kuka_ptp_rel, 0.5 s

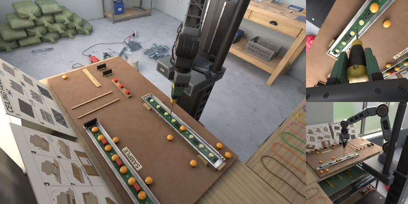R joints -37 14 108 0 58 -104, 393 249 213, 0 1 -100, 63 78 0, 31. Torso joints 540. Base. Camera 850 581 680, -50 -50 -71, -77 64 9

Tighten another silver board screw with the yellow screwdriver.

PTP_REL {A1 -0.05, A2 0.33, A3 0.46, A4 -0.03, A5 -0.90, A6 22.99}
GRIP(21.5)
